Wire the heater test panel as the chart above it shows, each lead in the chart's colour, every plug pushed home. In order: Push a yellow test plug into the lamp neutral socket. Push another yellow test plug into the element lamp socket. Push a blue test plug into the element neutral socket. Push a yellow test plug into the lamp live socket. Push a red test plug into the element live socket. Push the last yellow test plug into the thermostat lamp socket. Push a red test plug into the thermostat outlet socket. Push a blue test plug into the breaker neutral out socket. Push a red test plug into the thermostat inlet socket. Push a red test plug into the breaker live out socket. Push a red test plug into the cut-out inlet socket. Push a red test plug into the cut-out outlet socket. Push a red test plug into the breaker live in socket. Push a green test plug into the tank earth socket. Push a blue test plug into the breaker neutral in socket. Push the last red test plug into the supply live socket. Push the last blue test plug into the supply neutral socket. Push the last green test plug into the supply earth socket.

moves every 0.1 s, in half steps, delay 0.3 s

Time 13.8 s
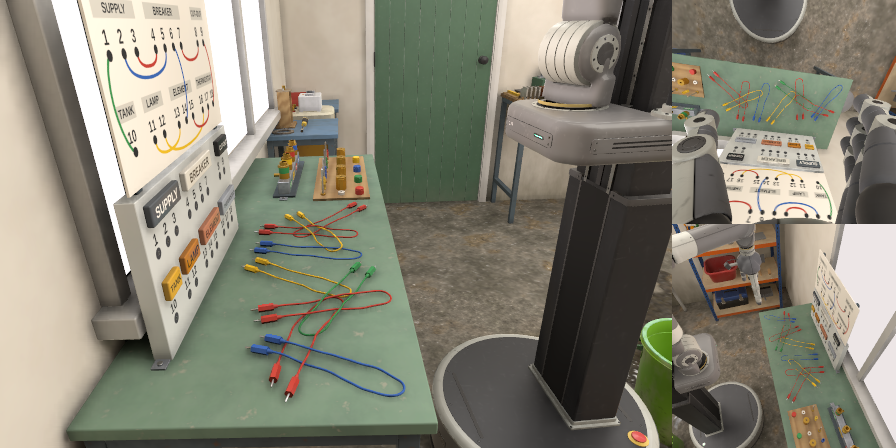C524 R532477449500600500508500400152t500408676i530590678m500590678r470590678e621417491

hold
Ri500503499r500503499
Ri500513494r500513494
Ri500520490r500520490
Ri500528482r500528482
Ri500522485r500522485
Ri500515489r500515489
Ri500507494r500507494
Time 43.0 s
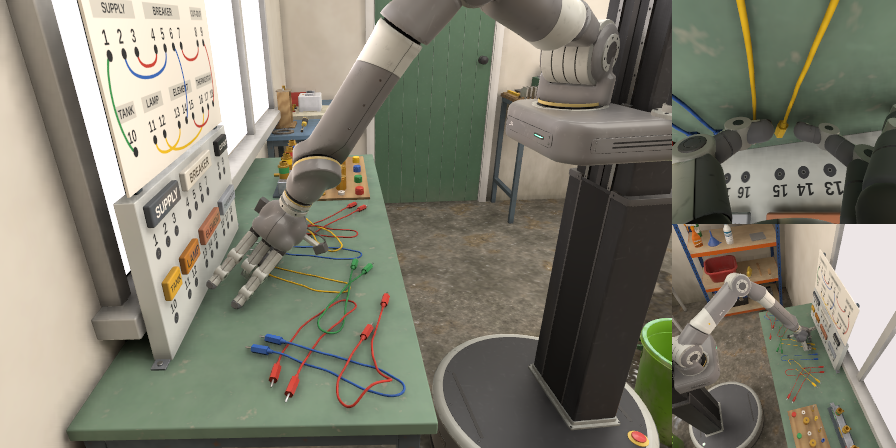C524 R452613454448585513464493407021t500476658i530623658m500521660r470622659e549478440

Rt500504501i500501499m500495500r500502498
Rt500504501
Ri500499501m500495500
Rt500503501m500495500r500503497
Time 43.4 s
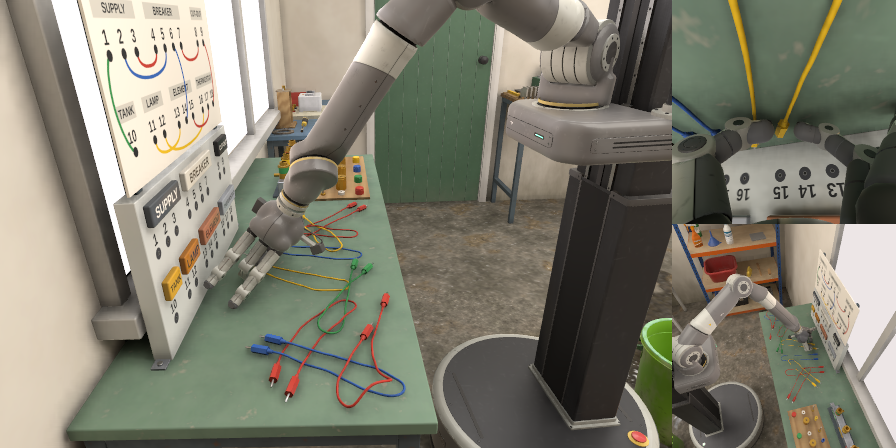C524 R452614455448585513464493407021t500477657i530626656m500521660r470622659e549478440

Rt500503501m500495500
Rm500495500
Rt500504500m500495500
Rt500499500m500499500
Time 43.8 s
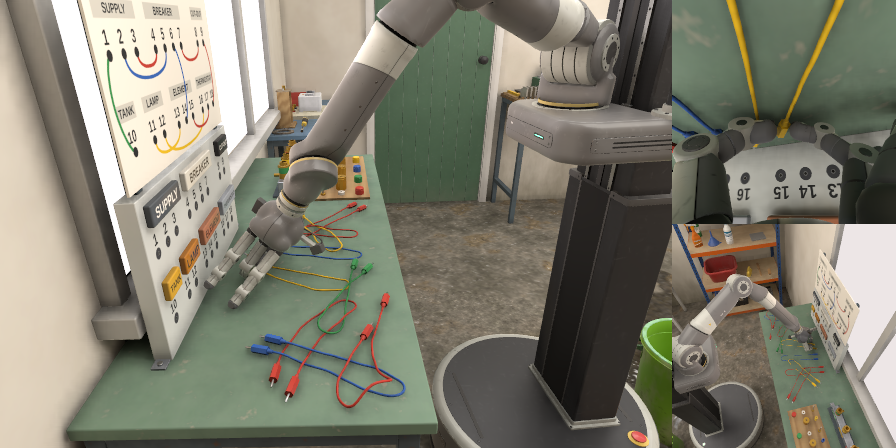C524 R452614455448585514464493407011t500481658i530626656m500515660r470621660e549478440

Rt500507496i500496504m500488493r500502498
Rt500514492i500493506m500477485r500499501
Rt500520488m500470478r500495504
Ri500492507r500493506
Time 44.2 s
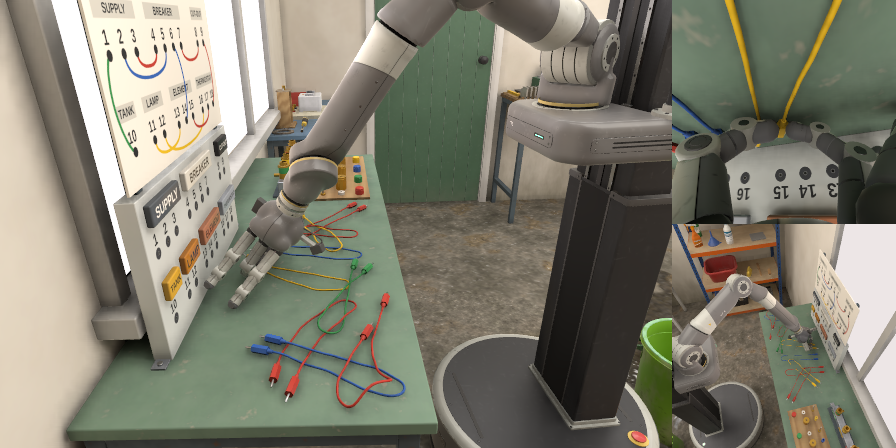C524 R452614455448585514464493407007t500482658i530626656m500512661r470621660e549478440

Rt500521487i500493506m500470478r500492506
Ri500493506r500493505
Ri500492506r500495503
hold
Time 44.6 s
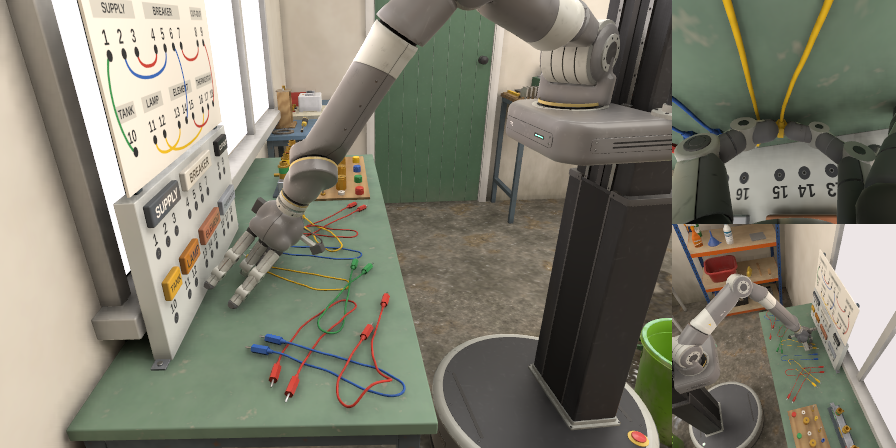C524 R452614455448585513464492407006t500482658i530623658m500511660r470615665e549478440

hold
Rt500521486i500492506m500469477r500504498
hold
R500502502
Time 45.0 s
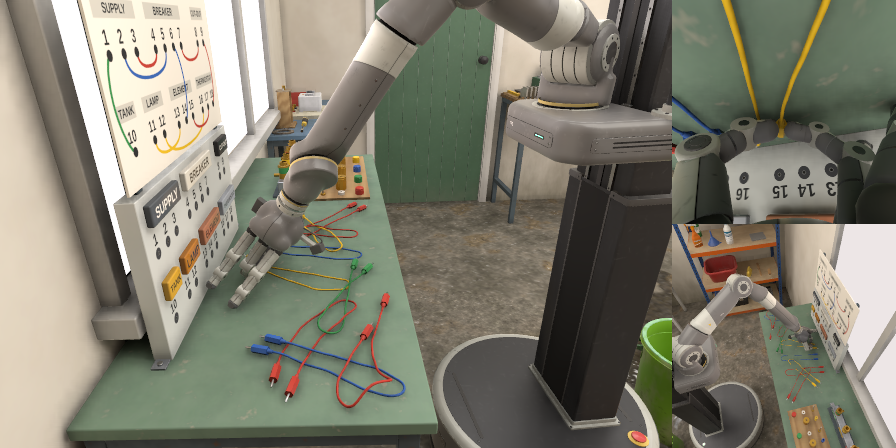C524 R452614454448585513464492407006t500482659i530621660m500511660r470604673e549478441

R500494500
R502476498t500522486i500492506r500499500
R504458490504498500500i500492506
R511444470504490498500t500521487i500492505m500471479r500497502
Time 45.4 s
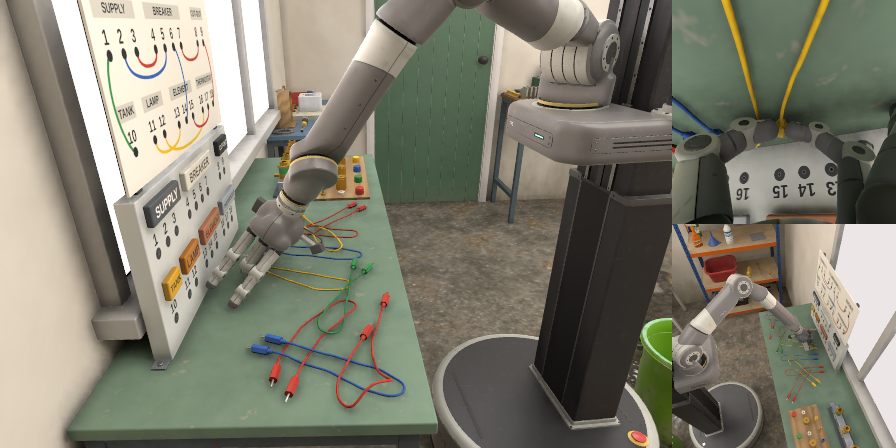C524 R451613454448585512464492407006t500482659i530620661m500511661r470608671e549477441

R516438449504484498500t500517489i500492505m500475483r500493504
R517448425506476498500t500514491i500492505m500480487r500492505
R516466405508470496500t500512492i500492505m500482489r500496502e533484475
R505488394510468496500t500513492i500492505m500480488
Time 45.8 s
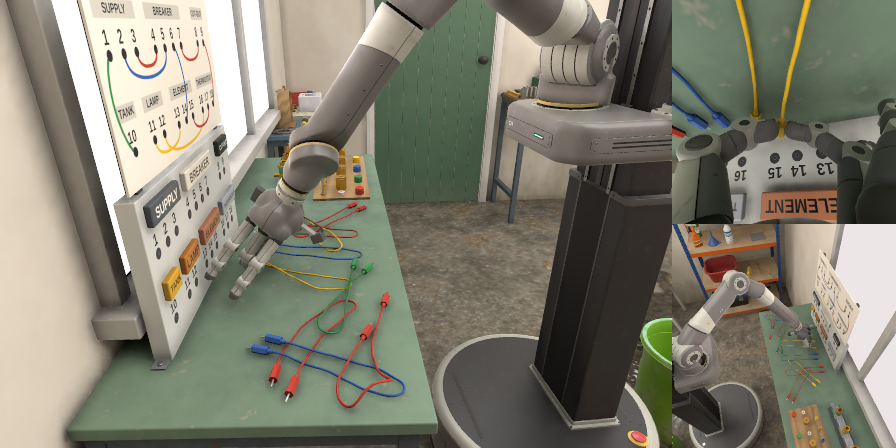C524 R453604450448585511469494405005t500482660i530610668m500511661r470606671e555469440

R493506394508470498500t500515490i500491504m500477485r500502499
R476518413506476498500t500517489i500494503m500475483r500500499
R461522438504484500500t500519487m500472480
R455520466502492500500t500521486i500498501m500470477
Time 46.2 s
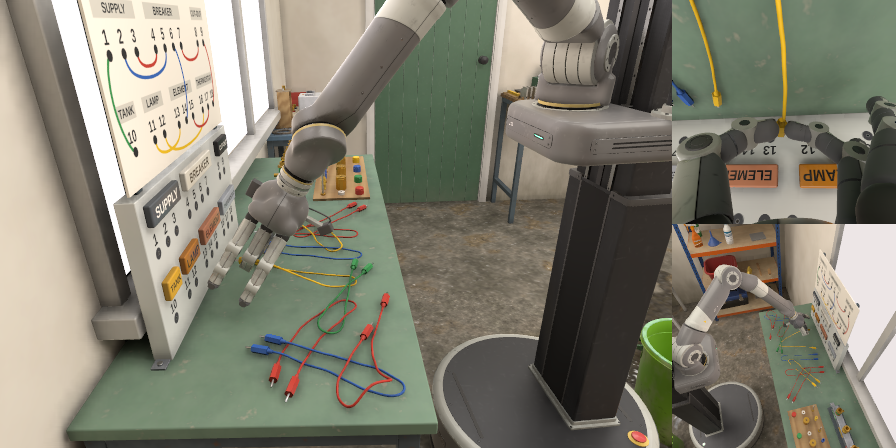C524 R455598428448585505491501400005t500482660i530600674m500511661r470600675e559469434

R461514486t500522485m500469476r500496501
R470508497r500495502
R482504499t500519487i500498501m500472480r500494503
Rt500515490i500494502m500477485r500492503
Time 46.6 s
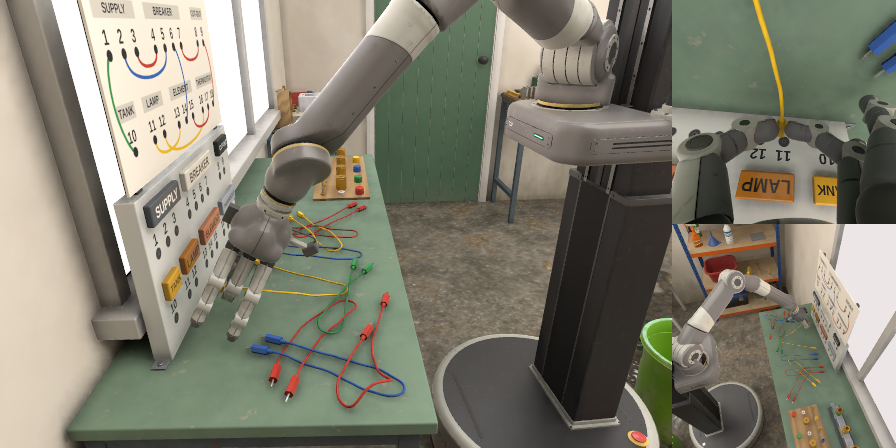C524 R446602417448586503501504400005t500482660i530595676m500511661r470599674e554479433

Rt500512492m500482489r500493503
R500498502t500511493i500498501m500483490r500498501
Ri500502499r500502499
hold
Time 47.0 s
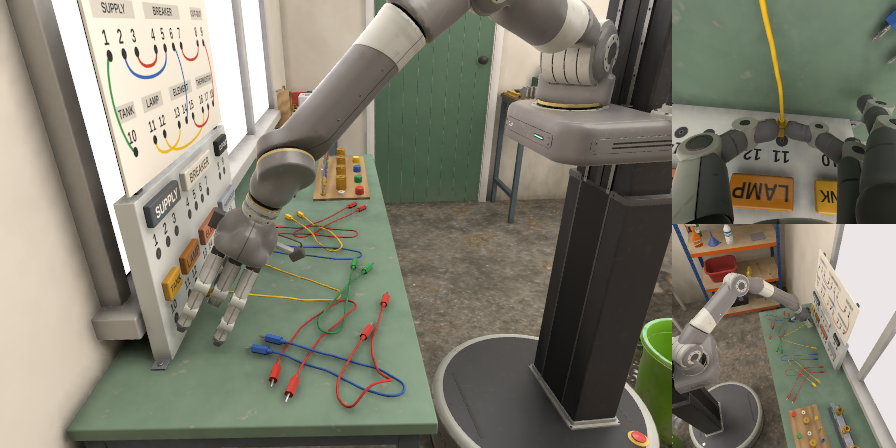C524 R443603416448586503501504400005t500482660i530591678m500511661r470591677e553480434

Ri500503499r500503499
R498500500500496500500
R494500500500490498500
R490496500500488496500
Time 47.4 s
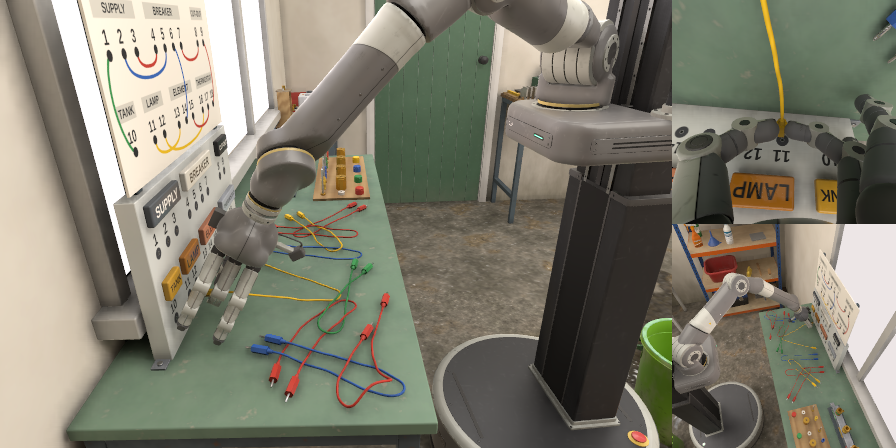C524 R443603416448586502501504400005t500482660i530592677m500511661r470592677e552480434

R488496501t500513492i500501499m500481488r500501499
R490498500t500515491m500478485
R492502498498498500500t500513492i500499500m500480487r500499500
R492502500t500511493m500483489
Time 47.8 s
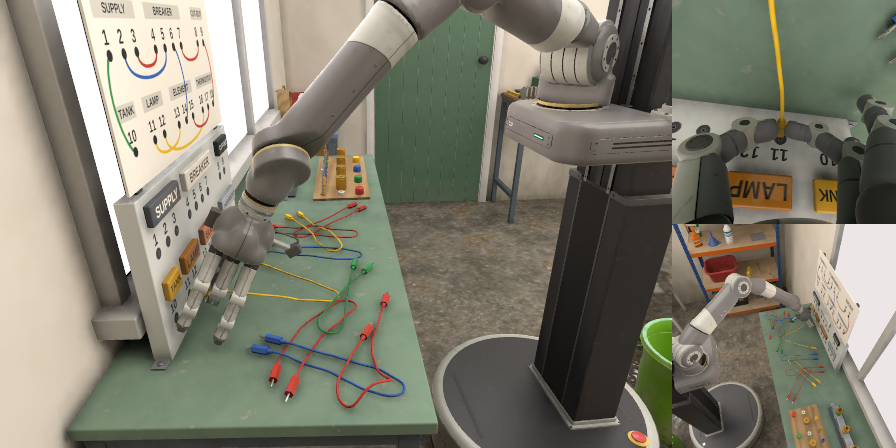C524 R441602416450586499508504400005t500482660i530594677m500511661r470593677e549480438

R492500504500500500500i500499500r500500501
R492498500r500501500
R490498498i500501500
R488498499t500513492m500481487
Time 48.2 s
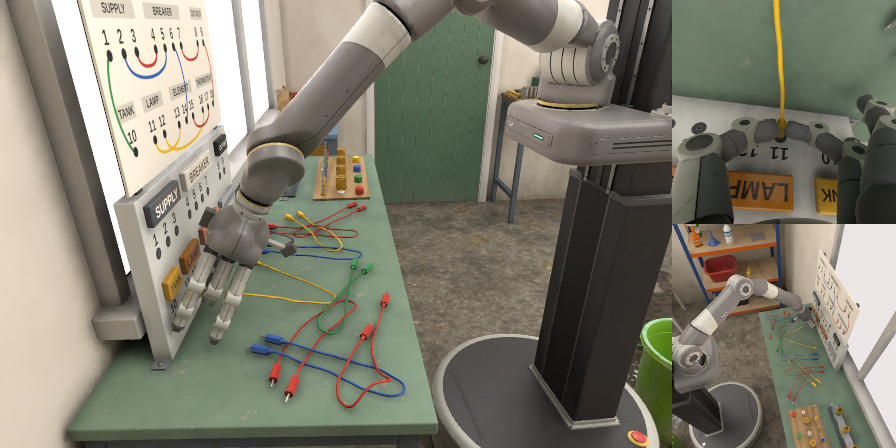C524 R439603416450587498508503400005t500482660i530593677m500511661r470593677e548481439

R488498499t500515491m500478485
R488496497t500517489m500475482
R486496497t500518488m500472480
R482496497t500520486m500470477
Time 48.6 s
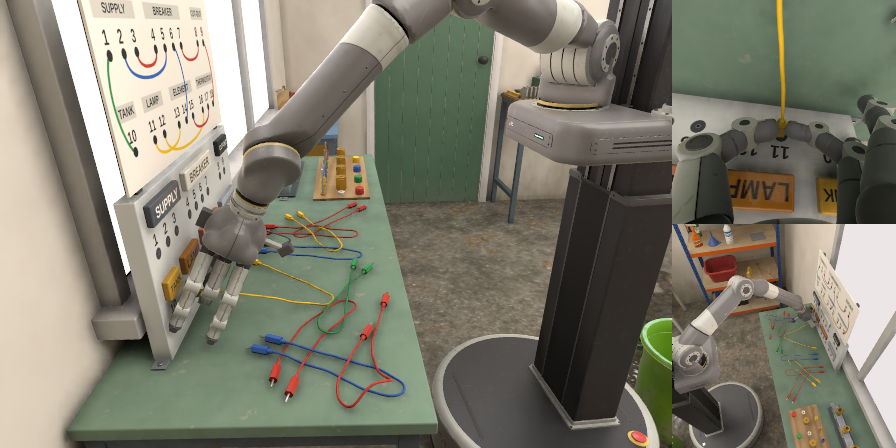C524 R438603416450587499509503400005t500482659i530594676m500511661r470595676e547482440

Rt500521485m500468475
Rm500468476
hold
hold
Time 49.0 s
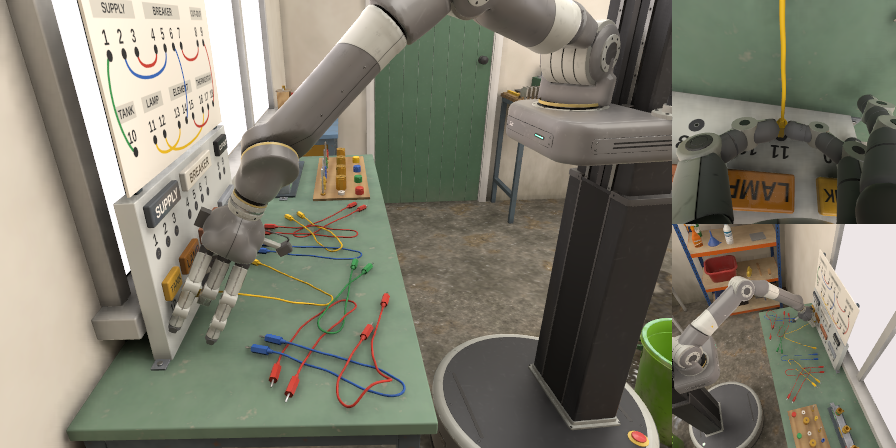C524 R438603416450587498510503401005t500482659i530594676m500511661r470595676e547482441

R492498498500502500500t500515491m500478486
R500500498500500500500t500504498m500494497
Rt500499500m500501500
R502500500t500497500m500502500
R512502499500500504500t500496500m500504500
R522508499500500506500t500494500i500504498m500507500r500504498
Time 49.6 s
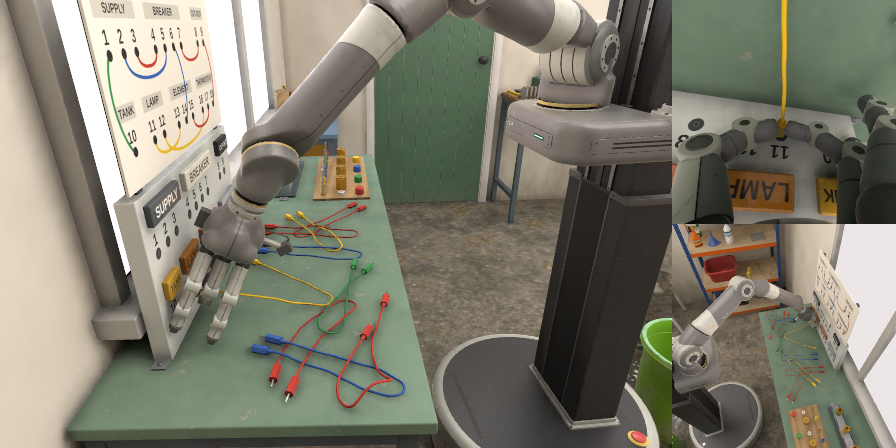C524 R438603416450587498511503401006t500482659i530594676m500511662r470594676e547481441

R524512499500502506500t500498499i500516491m500506499r500516491
R518510499500500506500t500500499i500517491r500517491
R510508498500500504500t500502499i500516490r500516490
Ri500515490r500514490
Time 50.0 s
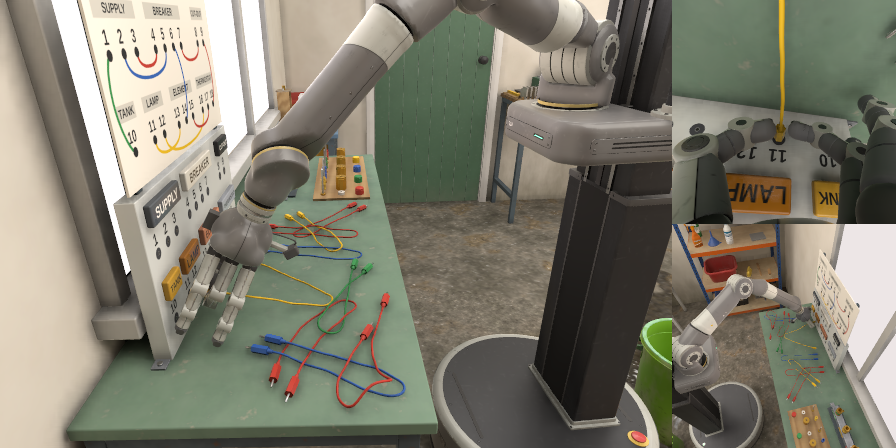C524 R442604416447585497510503401016t500478659i530599674m500517661r470599674e550480438

Ri500513490r500513490
Rt500505500i500510492m500495500r500511492
hold
Rt500505500m500495500
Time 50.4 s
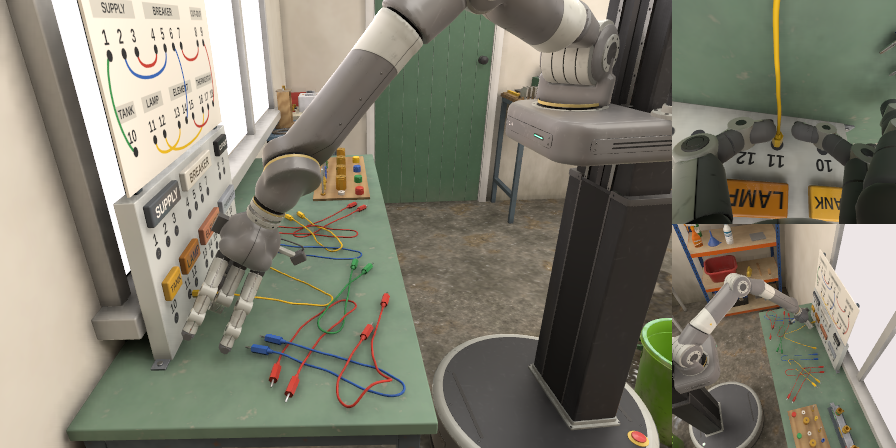C524 R443605416446584497510504401016t500479658i530620661m500519661r470619662e551480436

Rt500504497i500502498m500493496r500498502
Rt500502499i500503497m500499499r500499500
Rt500503498i500502498m500493497r500498501
Rt500500501i500504496m500502502r500501499
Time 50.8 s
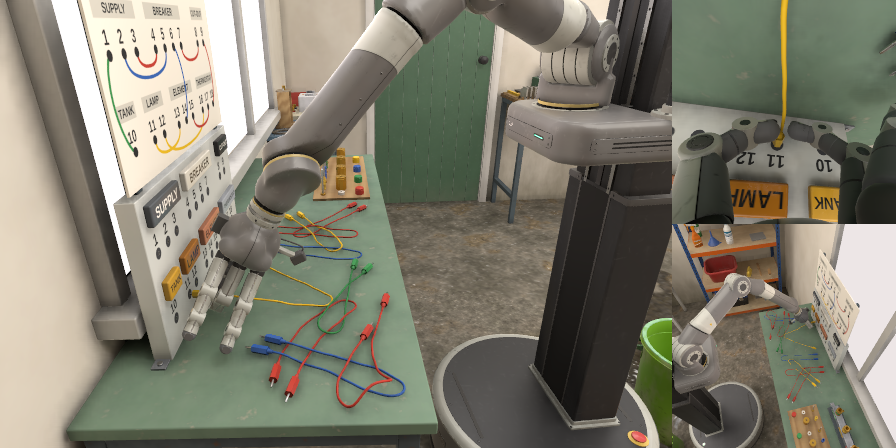C524 R443605416446584497510504401005t500484658i530621660m500513660r470625657e551480436

R494498500i500505496r500503497
R488498499t500503501m500498502
R486498501t500505500m500496500r500504496
R484500501m500495500r500504496
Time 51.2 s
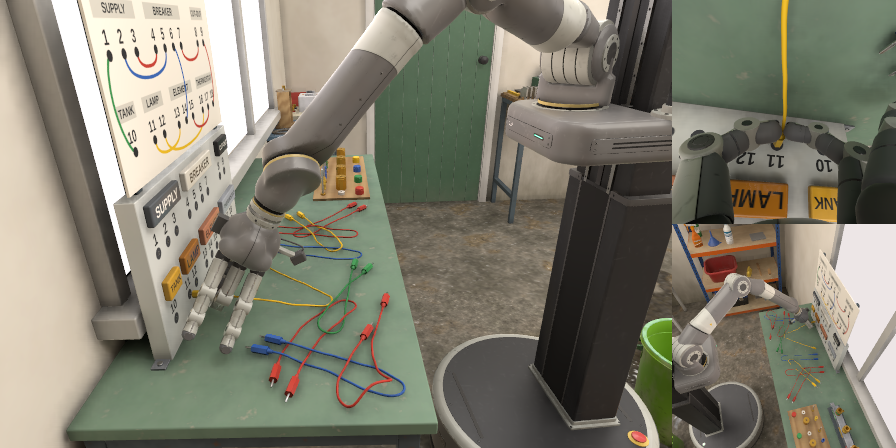C524 R442605415446584497510504401003t500485658i530621661m500511660r470621661e551480436

R480496499t500503498i500499500m500494497r500504496
R476496499t500509494i500496503m500483489r500501499
R470494499t500516490i500493506m500473481r500498502
R466492498t500518489i500492506m500471479r500495504
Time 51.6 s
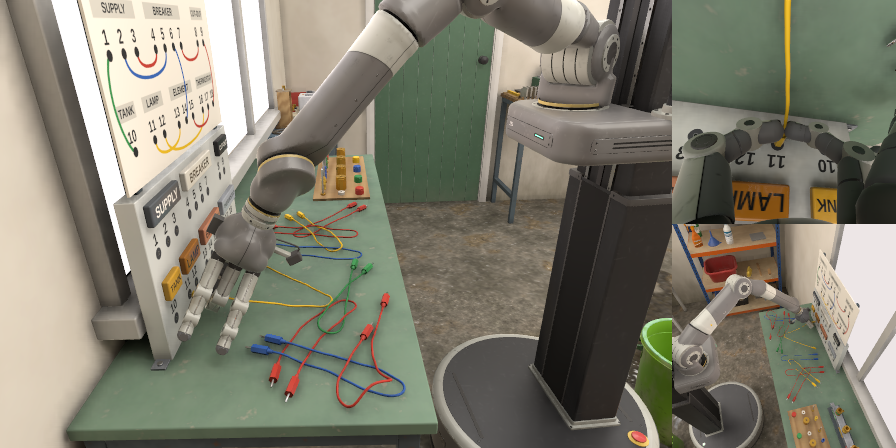C524 R441605416446584498510504401000t500488658i530624657m500510661r470620661e549482437

Ri500492506r500493505
Ri500492506m500472481r500493505
Ri500492505r500493505
R468490501t500516490i500492505r500493505
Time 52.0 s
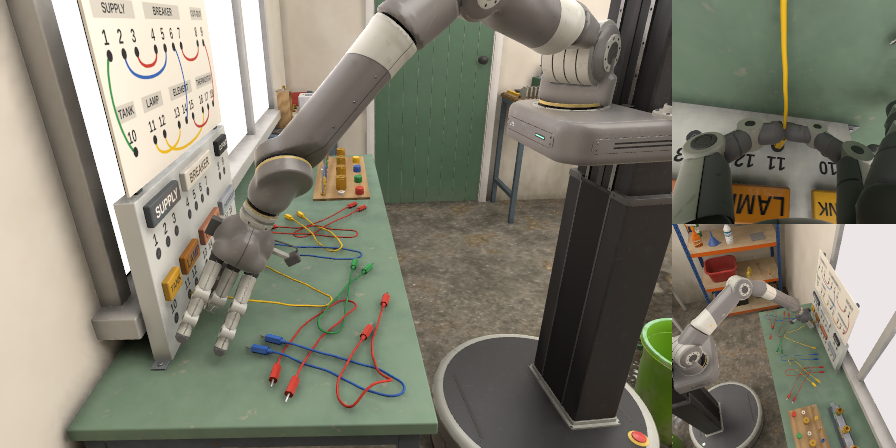C524 R441606416447585498510504401000t500489655i530615664m500509658r470614666e549483437

R468490499i500492505
R466490498i500492505r500498501
R464490498i500492505r500501499
R462490498i500491504
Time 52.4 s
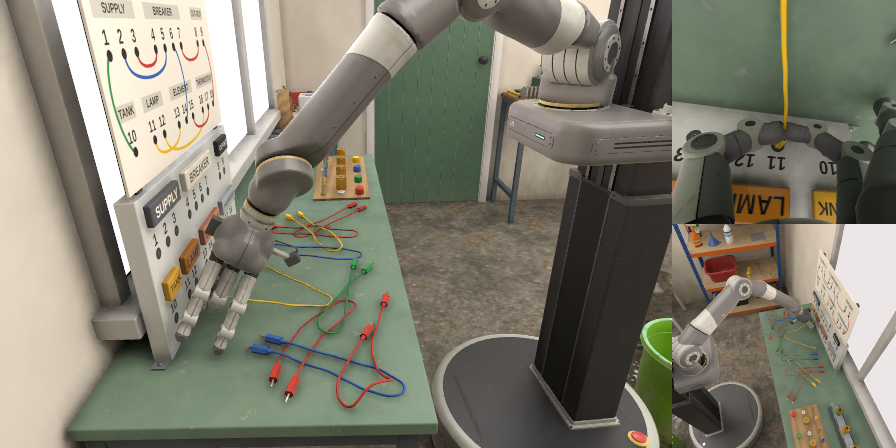C524 R440606416446584498510504401000t500489655i530607670m500509658r470607671e549483437

R460490498r500499501
Rt500516491i500495502r500496502
R460490498r500497502
Rr500500499
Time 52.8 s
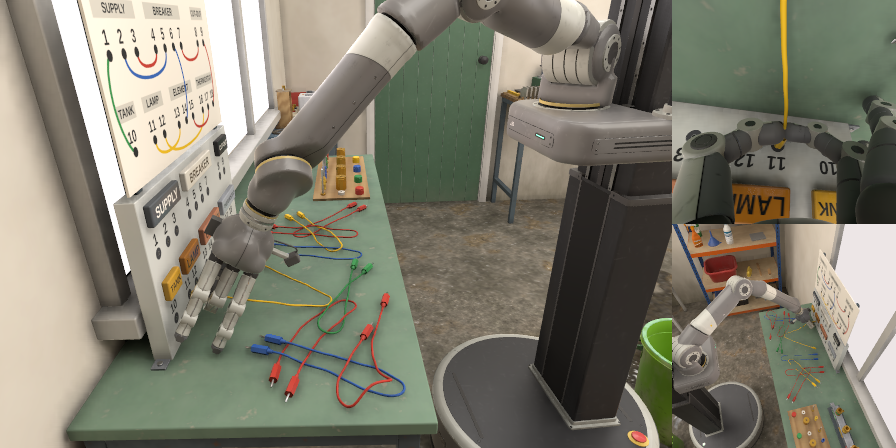C524 R440606416447585498510504401000t500489655i530596675m500509657r470607671e549483437

Rr500499500
hold
R456490498r500495503
R454490498
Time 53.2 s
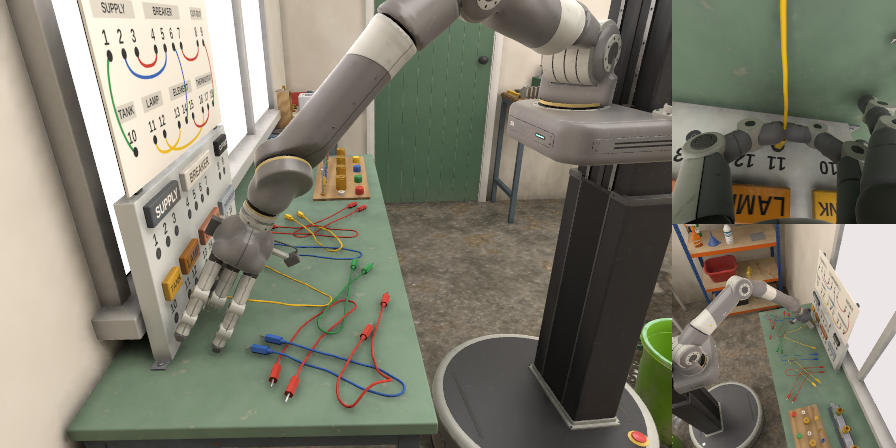C524 R440606416446584498509503401000t500489655i530594676m500509657r470604672e549483437

R452490498
R450490498
hold
hold
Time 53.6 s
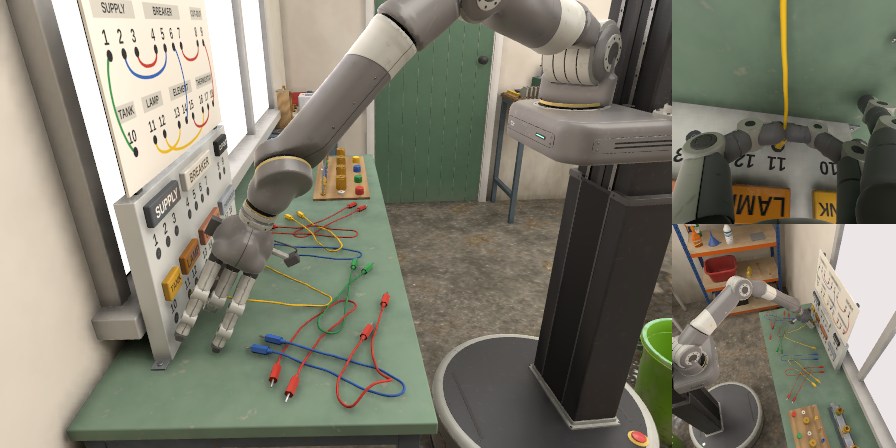C524 R440606416447585498509503401000t500489654i530594676m500509657r470599675e548484437

R478488499t500514493i500503499m500475485r500502498
R502486500t500507498i500514493m500486494r500512493
R518496501t500499501i500519489m500500501r500520487
R518496501t500496502i500521487m500506502r500521485
R516498499i500518487m500506501r500515488
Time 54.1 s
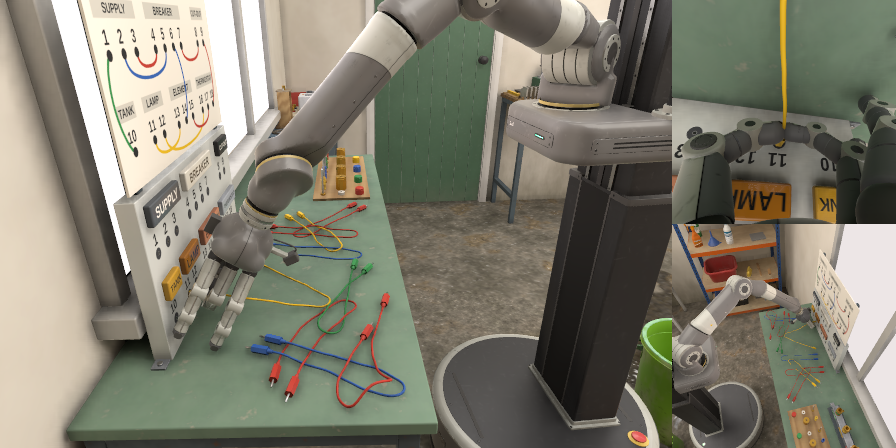C524 R440605416445584497510504401000t500489656i530598675m500507658r470602673e550481437

R512500497t500497501i500512490m500505501
R498500498i500507494m500502500
R488500501t500504500m500496500
R484500503t500506500
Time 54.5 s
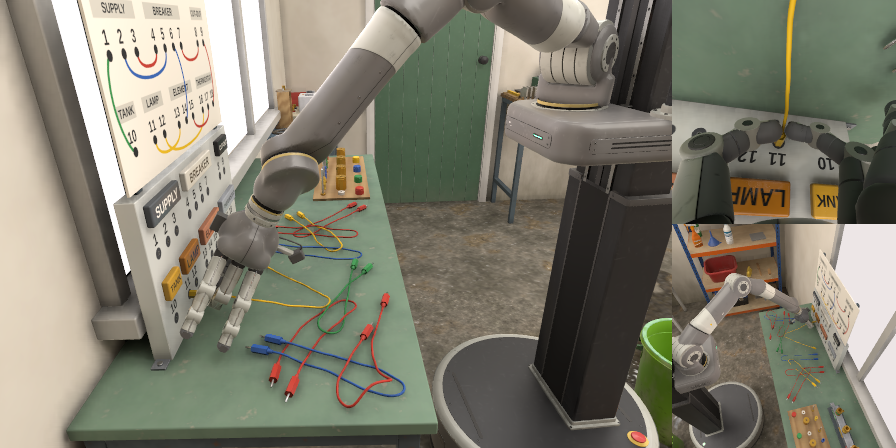C524 R443604416446584497510504401004t500485658i530621660m500513660r470623658e551480436

R484500503m500495500
R482498501t500499500m500495500
R480496499t500498500m500495500
R476498499t500502498i500498502m500495497r500498502
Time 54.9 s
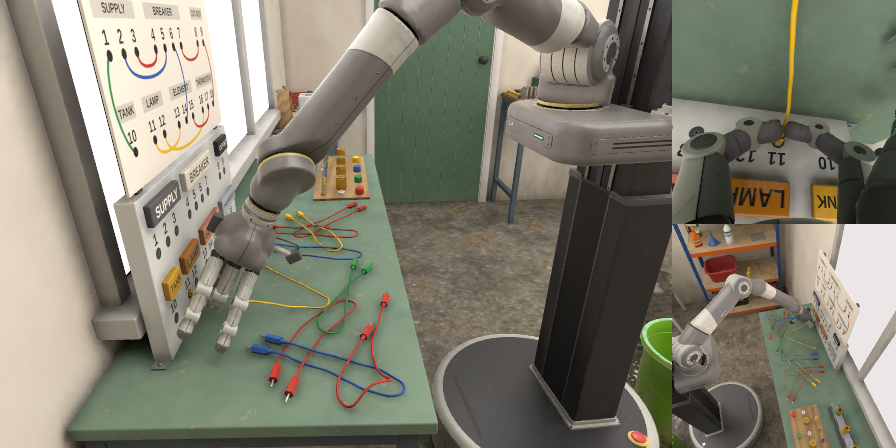C524 R441605416446584498510504401000t500488658i530625657m500510660r470624657e549481437

R472498499t500504498i500495504m500495497r500496503
R468496499t500505499i500494505m500495497r500494505
R464494496t500505499i500494505r500495504
R464494496i500495504m500493497r500495504
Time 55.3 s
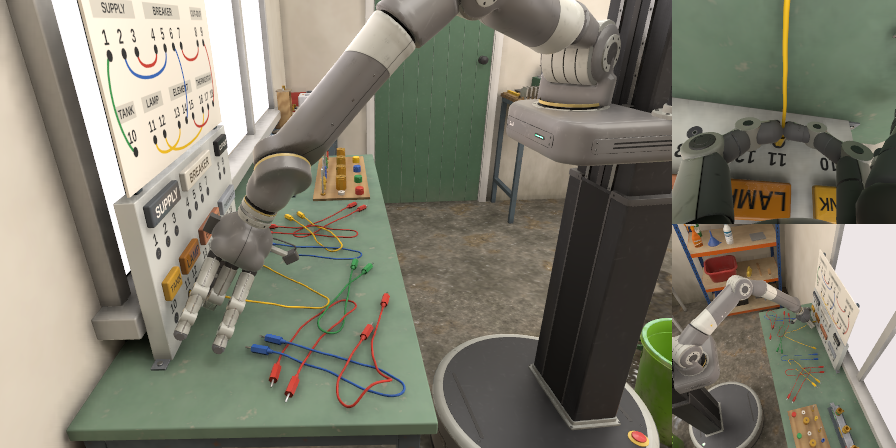C524 R440605416446584498510504401000t500487656i530623658m500509659r470623659e548483438

hold
R464492494t500506499i500496503m500491497r500496503
R464492494
Ri500497502r500497502
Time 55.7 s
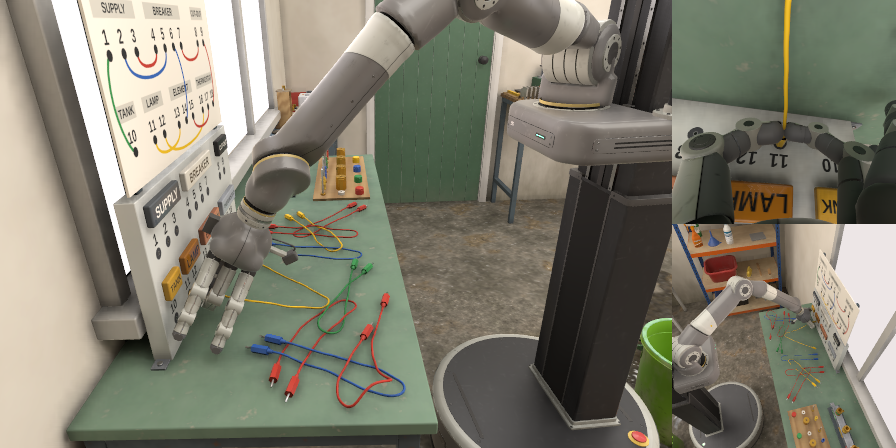C524 R439605416446584498509504401000t500488655i530617664m500510658r470617664e548483438

R466492495t500502501i500501499m500495499r500501499
R470492495t500494502i500507495m500505501r500507495
R478492495t500489503i500511492m500511502r500511492
R488492497t500488504m500512503
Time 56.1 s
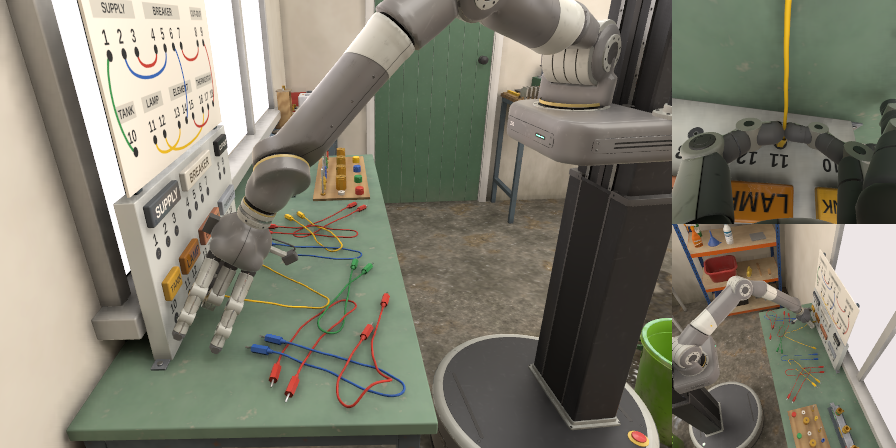C524 R439605416446584498509504400000t500488655i530614666m500510658r470614665e548483438

R500490500t500488504i500504496m500509502
R512488503t500488505m500504501r500502498
R526482503t500492503i500503497m500501500
R538474502t500499501i500505496r500503497
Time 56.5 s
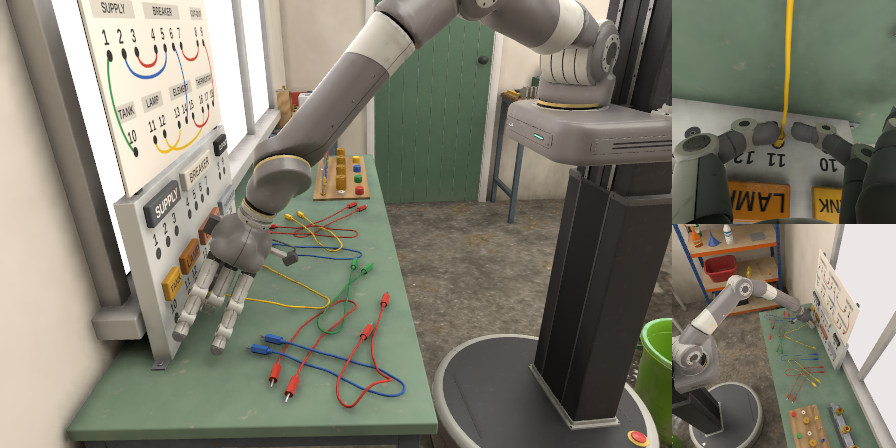C524 R440605415445584497510504401017t500480656i530622659m500520660r470623659e549482437

R542458512498504500500t500502499
R541446524498508500500t500503499i500503497
R536440548496516498500
R533440570496524498500
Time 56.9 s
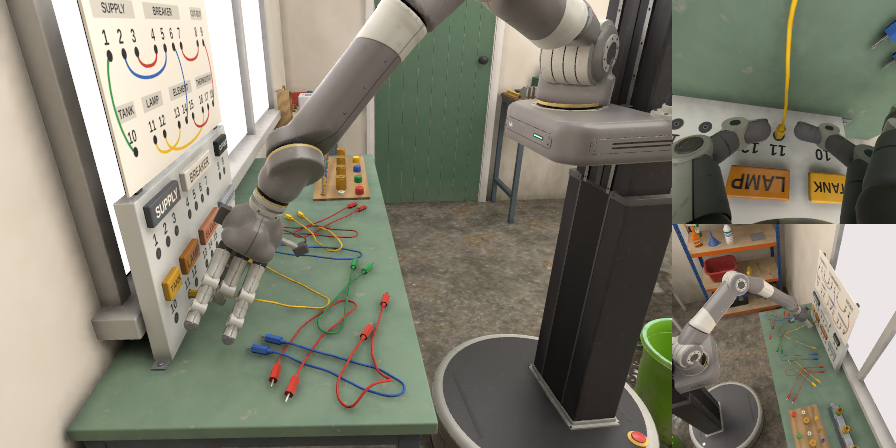C524 R447599417445584497509503400024t500474658i530624657m500522660r470622659e554473437

R526448593494530498500
R523460609492534498500
R519476615494536498500
R517490611494536500500
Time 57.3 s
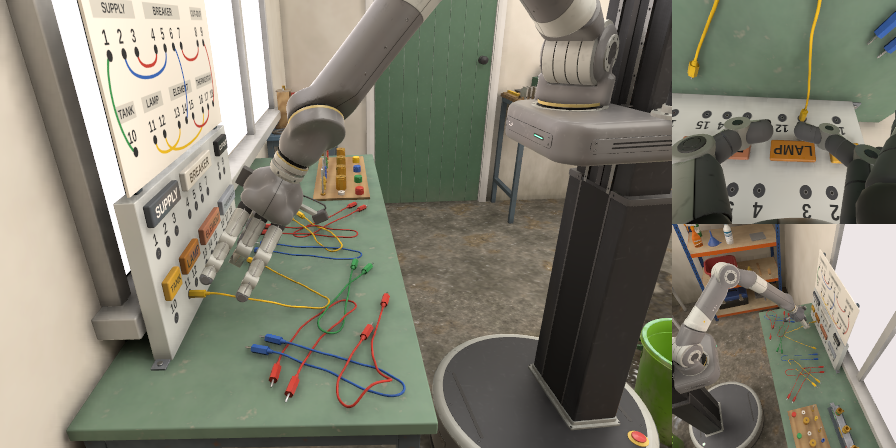C524 R454586431446584503493499400022t500476658i530625657m500522660r470622659e562459440

R512508591496530500500
R505526570498522500500
R496550544498514500500
R491562522500508500500
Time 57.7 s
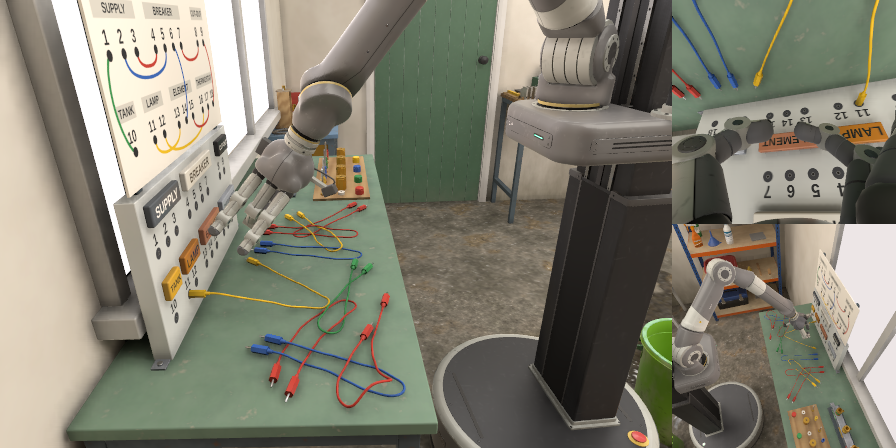C524 R459583454448584512468493405022t500476658i530625657m500521660r470622659e563454445

R490564506
R492556500
R494540500
R496526502
